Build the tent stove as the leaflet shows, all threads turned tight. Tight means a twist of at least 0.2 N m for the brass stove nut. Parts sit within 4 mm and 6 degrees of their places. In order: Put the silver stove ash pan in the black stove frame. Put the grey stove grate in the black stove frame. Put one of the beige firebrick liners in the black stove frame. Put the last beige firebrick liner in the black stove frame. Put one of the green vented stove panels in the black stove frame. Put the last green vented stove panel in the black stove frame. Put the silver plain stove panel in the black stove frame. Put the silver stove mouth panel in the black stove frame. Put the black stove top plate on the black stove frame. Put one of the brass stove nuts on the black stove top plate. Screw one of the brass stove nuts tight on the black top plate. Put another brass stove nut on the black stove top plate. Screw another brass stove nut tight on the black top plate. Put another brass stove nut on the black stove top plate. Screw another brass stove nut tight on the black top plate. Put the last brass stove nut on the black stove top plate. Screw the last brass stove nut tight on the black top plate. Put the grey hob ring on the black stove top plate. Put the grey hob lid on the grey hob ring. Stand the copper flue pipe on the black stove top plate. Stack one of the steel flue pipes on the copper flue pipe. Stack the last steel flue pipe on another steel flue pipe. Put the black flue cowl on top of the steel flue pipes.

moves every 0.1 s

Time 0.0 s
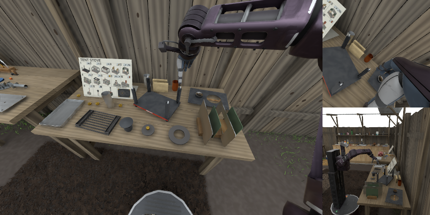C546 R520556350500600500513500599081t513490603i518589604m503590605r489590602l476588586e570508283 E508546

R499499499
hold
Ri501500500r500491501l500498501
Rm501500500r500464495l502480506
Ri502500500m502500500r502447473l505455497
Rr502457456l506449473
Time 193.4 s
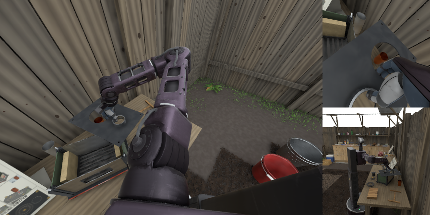C546 R441606329524596488411527537023t513523603i520560605m505556605r491536547l482535542e516541342 E415546

R497493492501494501500
R497493493501495501500
R497493493501495501500
R498494493501496502500t503526489m500489495
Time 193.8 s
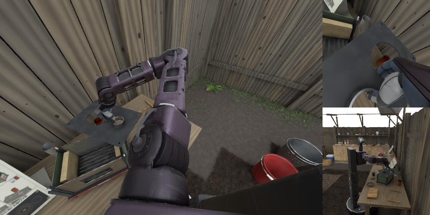C546 R440605327525596490409527532023t513523603i520560605m505556605r491536547l482535542e514542342 E415546

hold
hold
hold
hold
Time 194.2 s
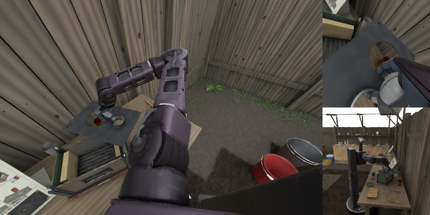C546 R440605326525596490408527530022t511523603i520560605m506556604r491536547l482535542e514542342 E415546

hold
R499493496501498501500
R498493493501496501500
R497493491501494501500
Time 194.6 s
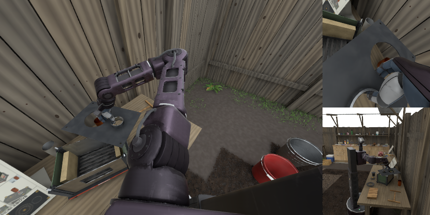C546 R440605325525596491408527527022t512523603i520560605m505556604r491536547l482535542e514542343 E415546

R496493491501494501500t505527490
R496493491501494501500
R496493490501493501500
R496493488500492501500
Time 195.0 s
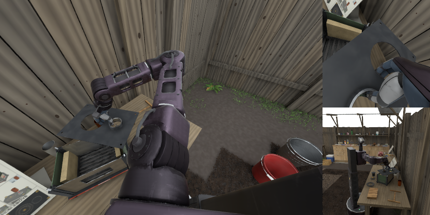C546 R438604322527596494406527519022t512523604i520560605m506556604r491536547l482535542e511544343 E415546

R495492487500491501500
R495492487501491502500
R495493486501491502500
R495493486501492501500
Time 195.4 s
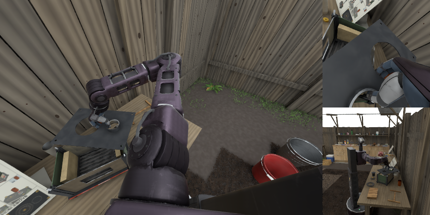C546 R437604318527596498404527509022t512523604i520560605m506556604r491536547l482535542e509546344 E415546

R494493486500492501500
R494493486500491501500
R494494485501491501500
R494495485501491501500
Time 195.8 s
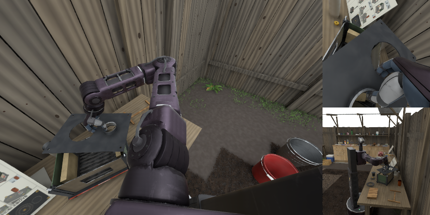C546 R434603313528596501404528497022t512523604i520560605m506556604r491536547l482535542e504549344 E415546

R494495484500491501500
R494496485500491501500
R495497484500491501500
R494498484500491501500
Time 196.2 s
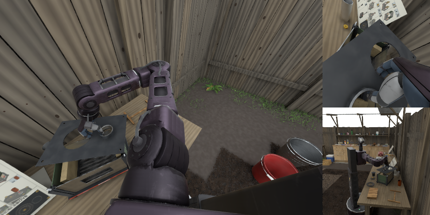C546 R432604307528596505405529484022t512523604i520560605m506556604r491536547l482535542e499553345 E415546

R494499484500492501500
R494501484500492501500
R494504484500491501500
R495507486500491501500
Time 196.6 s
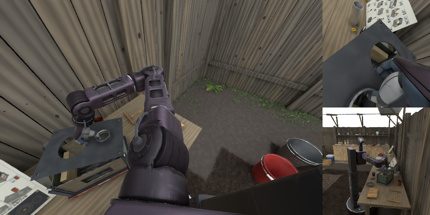C546 R429607302528596509408529473022t513523604i520560605m506556604r491536547l482535542e493558344 E415546

R496508488500492501500
R497509491500493500500
R499508493499494500500
R499507495499495501500
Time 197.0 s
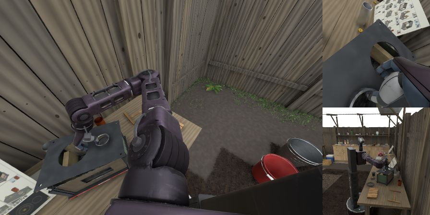C546 R428612300529595511411531466022t512523604i520560605m506556604r491536547l482535542e489561344 E415546

R500505496499496501500
R500501497
R501497498500499501500
hold
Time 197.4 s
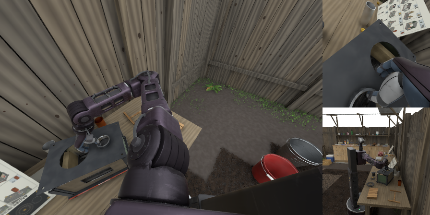C546 R428615299529595512413531462022t512523604i520560605m506556604r491536547l482535542e489563343 E415546

Rt506527489i498480493m499490496
hold
hold
hold
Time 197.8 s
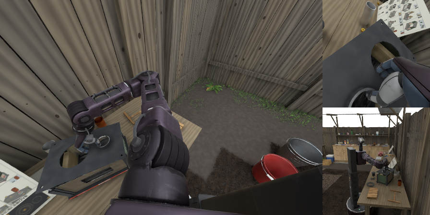C546 R428615299529595512413531462022t514523604i521559604m505555604r491536547l482535542e489563343 E415546

hold
R501494498
hold
hold
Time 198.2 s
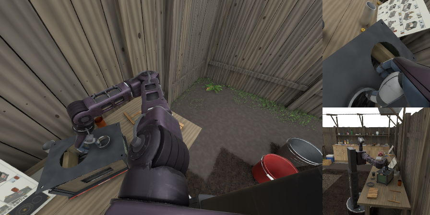C546 R428615299529595512413531462022t514523604i521559604m505555604r491536547l482535542e489563343 E415546

R500494499501498502500
R500494499502496502500
R500495499502495502500
R501495499502495502500t502527489i497481494
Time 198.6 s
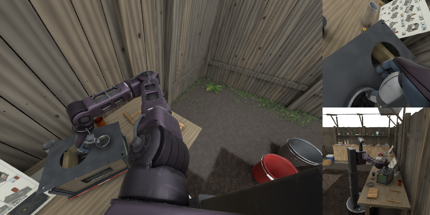C546 R428615299527595516414531459022t514523604i521559604m505555604r491536547l482535542e489563343 E415546

hold
hold
hold
hold
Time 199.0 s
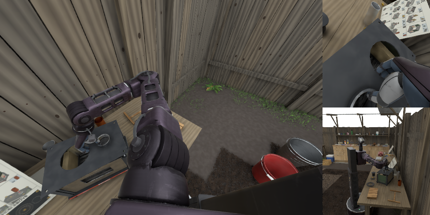C546 R428615300527595517415532458022t512523604i521559604m505555604r491536547l482535542e489563343 E415546

R500496498500501501500e500496500
R500499498499502501500e499497499
R500501498e501497500
R501501498
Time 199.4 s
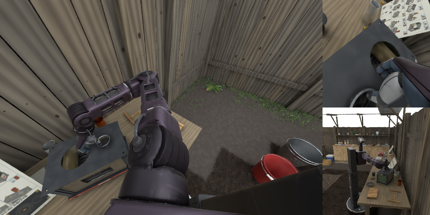C546 R428617300527595517415532459022t512523604i521559604m505555604r491536547l482535542e488563343 E415546

R501499498
R501499498t506527489
R501500498
R500495498
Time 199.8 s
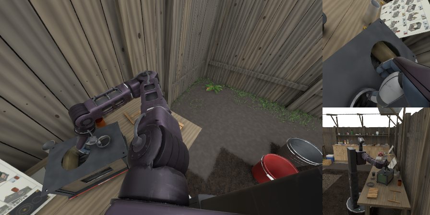C546 R428618300527595516414531459021t513523604i521558604m505554604r491536547l482535542e488563344 E415546

hold
R500494498
hold
Rt504527489m499492498
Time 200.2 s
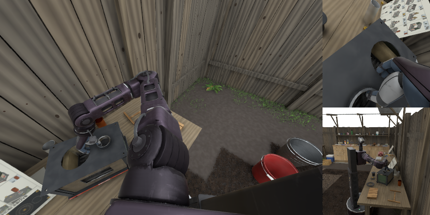C546 R428617300527595516414531459021t514523604i521559604m505554604r491536547l482535542e488563343 E415546

hold
hold
R501491498
R501486498
R501486498
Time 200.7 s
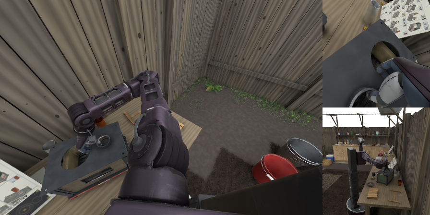C546 R428617300527595516414531459021t514523604i521559604m504555605r491536547l482535542e488562343 E415546

hold
hold
hold
R501494499501500502500
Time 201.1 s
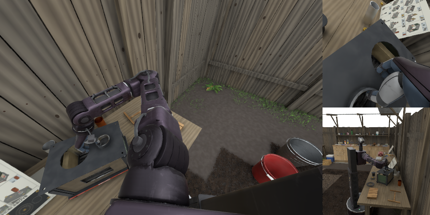C546 R428615300527595516414532459021t514523604i521559604m504555605r491536547l482535542e488562343 E415546

R501494498502500503500t503527489m500491496
R501495498503500504500
R501495498502499504500
hold
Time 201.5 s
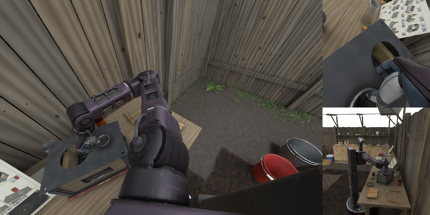C546 R428615300524595520414531460021t513523604i521559604m505555604r491536547l482535542e489562344 E415546

hold
hold
R501495498
R501497498498502501500
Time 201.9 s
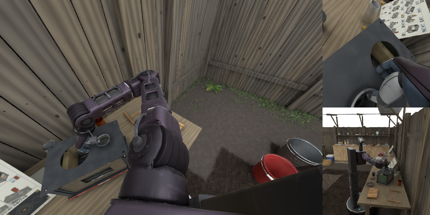C546 R428615300524595520414530459021t512523604i521559604m505555604r491536547l482535542e489562344 E415546

R501499498497503501500
R500500498
R500500498
R500500498
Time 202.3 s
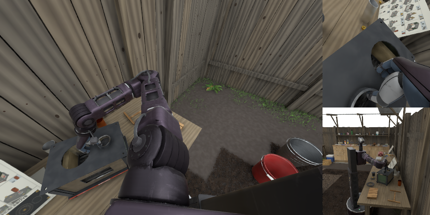C546 R428617300525595517413530461021t513523604i521559604m505555604r491536547l482535542e489562344 E415546

R501499498
R501500498
R501500498
R501501498
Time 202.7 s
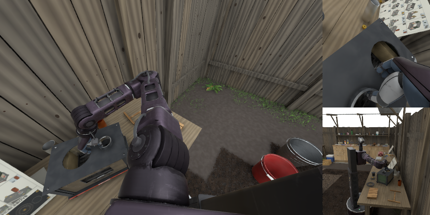C546 R428619300525595517413530461021t513523604i521559604m505555604r491536547l482535542e489563344 E415546

R500500498
R500501498
R500500498
R501498498
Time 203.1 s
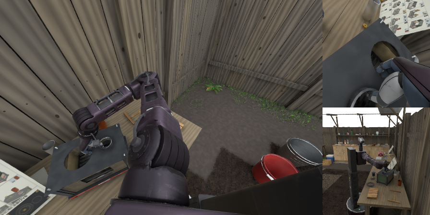C546 R428622300525595517413530461021t513523604i521559604m505555604r491536547l482535542e489564343 E415546

R501496498
hold
hold
R501500498500500499500t502514496i498490498m500495498
Rt501500500i500499500m500499500
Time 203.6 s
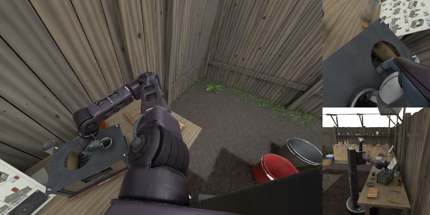C546 R428622300525595517413530461021t512523604i521559604m505555604r491536547l482535542e488564343 E415546

R501499498500500500500t500498500i500502500m500502500
Rt500496500i501504500m500504500
Rt500489500i500511500m500512500r500500501l500499501
Rt500488500i499513500m500514500r500498505l500498504
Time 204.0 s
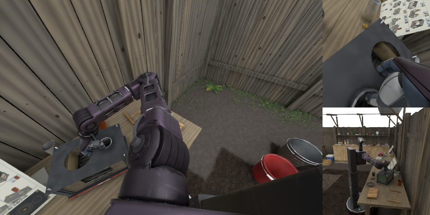C546 R428622300525595517413530461038t512515604i521567605m505563605r491536547l481535543e488564344 E415546

Rt500492501i499508501r500499504l500499503
Ri499499501m500503501r500499506l501499505
Rl501500503
Rr500499504l500500502
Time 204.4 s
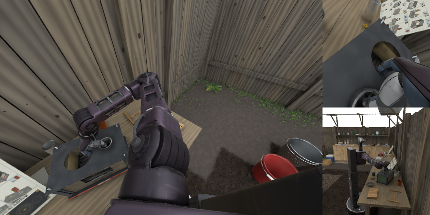C546 R428622300525595517413530461048t512509605i520569605m505570606r491534554l482534548e488564344 E415546

Rm501499500r500500502l500500501
Rr500500501l500499502
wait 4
R499500500
hold
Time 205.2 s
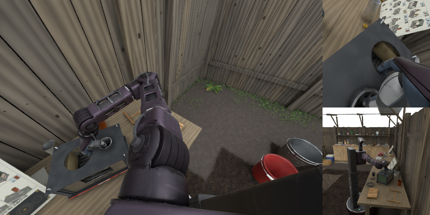C546 R428622300525595517413530461047t512509605i520569606m506569605r491534555l482533550e488564344 E415546

hold
R500500499
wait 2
R500491499
R500481499
